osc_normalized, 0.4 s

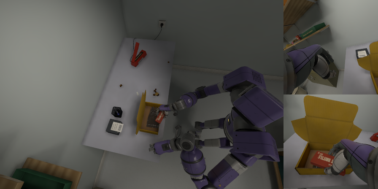R 511 2 901, 14 38 -91, 94 -33 0, 45, tips 16 16 124, 24 75 126, 6 75 125, -10 43 56. L 517 273 1115, 31 0 -95, -83 -48 -27, 29, tips 15 -25 124, 24 -69 125, 6 -69 125, -10 -40 66. Base. Camera 518 355 1972, 17 -43 -89, -97 -21 -8

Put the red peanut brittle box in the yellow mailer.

[0.354, 0.135, -0.141, -0.005, 0.004, 0.380, 0.38, 0.000, 0.000, 0.000, 0.000, 0.000, 0.000, 0.000, 0.000, 0.000, 0.000, 0.000, 0.000, 0.247, -0.370, -0.026, 0.065, 0.019, -0.201, 0.38, 0.000, 0.000, 0.000, 0.000, 0.000, 0.000, 0.000, 0.000, 0.000, 0.000, 0.000, 0.000, 0.000, 0.000, 0.000]
